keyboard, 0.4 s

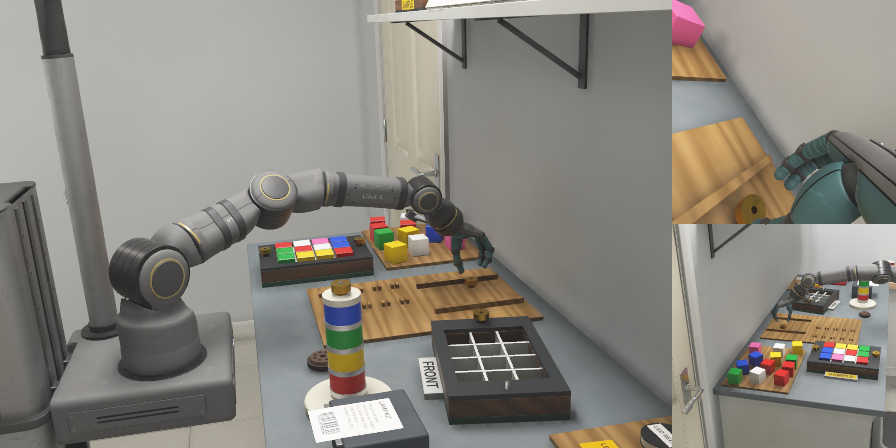R 257 523 1406, 8 100 4, 91 -9 40, 39, tips 13 14 105, 18 65 106, 3 65 105. Base. Camera 1493, -2 28 96, 100 7 0

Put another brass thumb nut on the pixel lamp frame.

> f16
